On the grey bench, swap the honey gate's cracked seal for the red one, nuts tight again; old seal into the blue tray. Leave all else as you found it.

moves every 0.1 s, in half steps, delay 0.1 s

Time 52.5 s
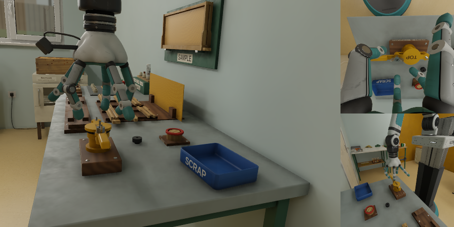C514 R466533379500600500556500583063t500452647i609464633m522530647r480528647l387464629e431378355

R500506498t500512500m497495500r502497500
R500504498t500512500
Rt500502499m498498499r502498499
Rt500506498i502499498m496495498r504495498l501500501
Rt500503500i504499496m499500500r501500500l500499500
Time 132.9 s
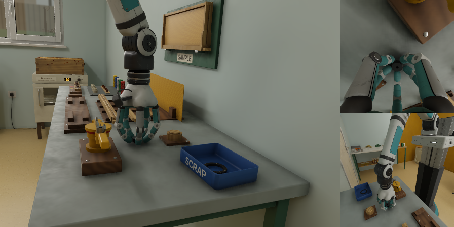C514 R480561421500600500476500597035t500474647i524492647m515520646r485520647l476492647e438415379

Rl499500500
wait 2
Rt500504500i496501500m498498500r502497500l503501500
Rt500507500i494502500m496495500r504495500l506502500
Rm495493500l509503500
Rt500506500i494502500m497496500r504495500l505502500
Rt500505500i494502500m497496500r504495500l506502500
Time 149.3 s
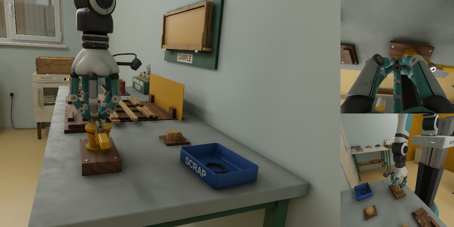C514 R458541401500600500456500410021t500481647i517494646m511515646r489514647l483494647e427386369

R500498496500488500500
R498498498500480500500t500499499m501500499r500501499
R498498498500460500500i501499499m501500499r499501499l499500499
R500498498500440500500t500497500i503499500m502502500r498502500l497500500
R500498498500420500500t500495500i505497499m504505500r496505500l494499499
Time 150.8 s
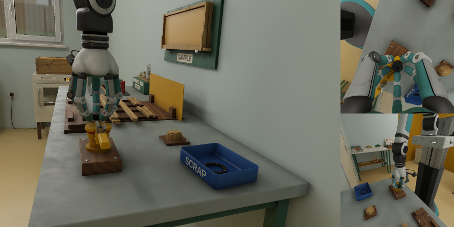C514 R458541401500600500596500526036t500475647i525492646m516521647r485521646l475492646e427386369

R498498498500394500500
R500498498500394500500
R500498496500396500500
R500498496500396500500
R500496498500394500500
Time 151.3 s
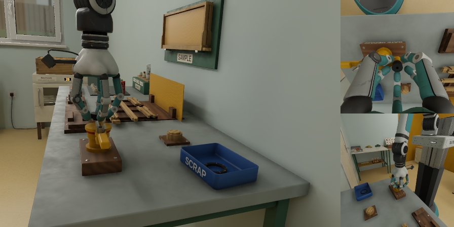C514 R458541401500600500530500595036t500475647i525492646m516521647r485521646l475492646e427386369

R500496498500394500500
R498498498500394500500
R498498496500394500500
R500498496500394500500
R500498498500396500500
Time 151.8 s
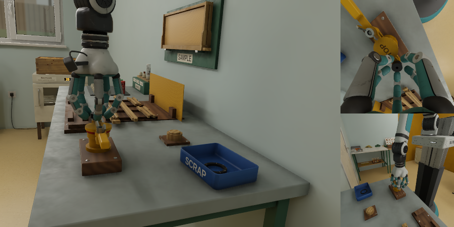C514 R458540401500600500443500582036t500475647i525492646m516521647r485521646l475492646e427385369

R500498498500396500500
R498498498500394500500
R498498498500394500500
R500498496500394500500
R500498496500394500500
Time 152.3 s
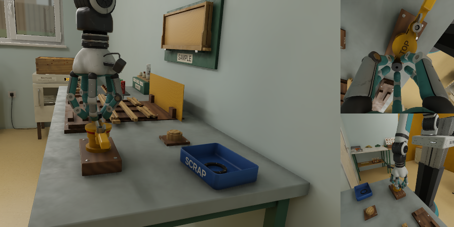C514 R458540401500600500401500486036t500475647i525492646m516521647r485521646l475492646e427385369

R500498498500422500500
R500498498502466500500
hold
R500498496500500500500
hold
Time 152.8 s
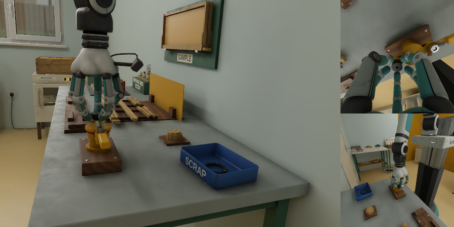C514 R458540401500600500412500452035t500475647i525492646m516521647r485521646l475492646e427385369

hold
R498498498500502500500t500504500i497501500m497497500r502497500l503501500
R498498498500504500500t500507500i494502500m495494500r504495500l506502500
R500498498500510500500t500510500i491503500m494491500r506492500l510503500
R500498496500516500500t500505500i495501500m497495500r503496500l505502500
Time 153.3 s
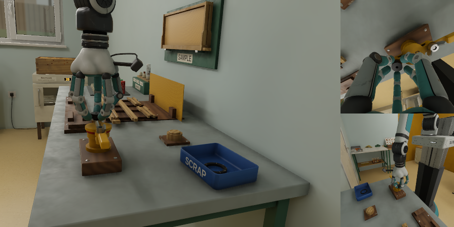C514 R457540401500600500411500454027t500479647i522493647m513518647r487518647l479493647e427385369

R500498496500532500500t500499500i495502500r503496500l505502500
R498500496500550500500t500504498i497501498m497495497r502497498l504501498
R500500496500572500500t500508496i492503495m493491494r505493495l509503495
R500500496500592500500t500513494i488505493m490488492r508489493l513504492
R500498496500602500500i487505493m490488492r508489493l514504492
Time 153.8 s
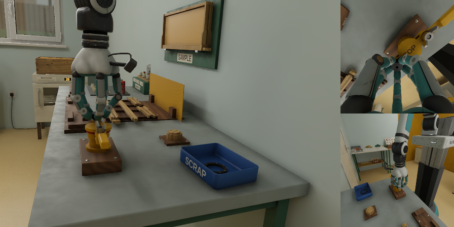C514 R458540401500600500400500501022t500481647i518494646m511515647r489515646l482494647e427386369

R498498496500606500500m491487492
R498498496500606498500r508489493
R498498496500606498500
R498498496500606500500
R498498496500606500500
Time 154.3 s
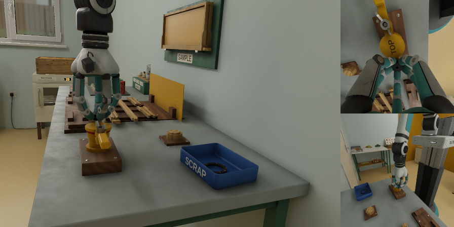C514 R458540401500600500447500585021t500482647i517495646m511515647r489515646l482494646e427386369

R498498496500606500500
R498498496500606500500
R498498496500606500500
R498498496500604500500
R498498496500604500500
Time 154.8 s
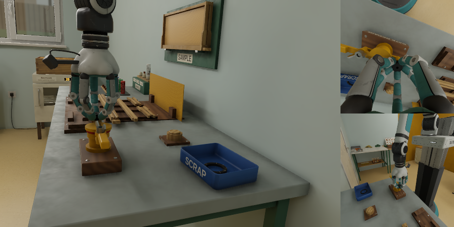C514 R458540401500600500552500586021t500482647i517495646m511516647r490515646l483494646e427386369

R498498496500606500500
R498498496500606500500i488503494r507488493
R498498496500606500500
R498498496500606500500
R498498496500606500500
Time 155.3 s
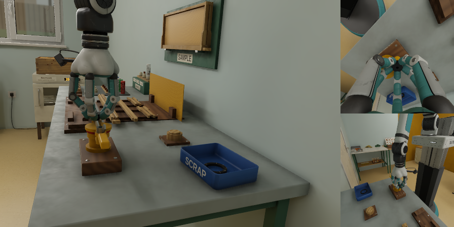C514 R458540401500600500600500502021t500482647i517495646m511516647r490515646l483494646e427386369

R498498496500606500500
R498498496500606500500
R498498496500606500500
R498498496500606500500
R498498496500606500500
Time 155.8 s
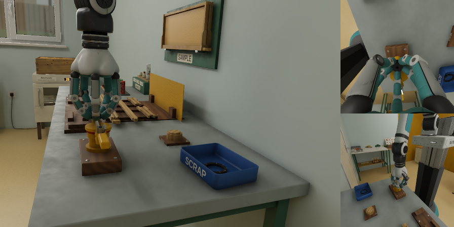C514 R458541401500600500555500416021t500482647i517494646m511515647r490515646l483494646e427386369

R498498496500604500500
R498498496500604500500
R498498496500606500500
R500498496500594500500
R500498496500552500500
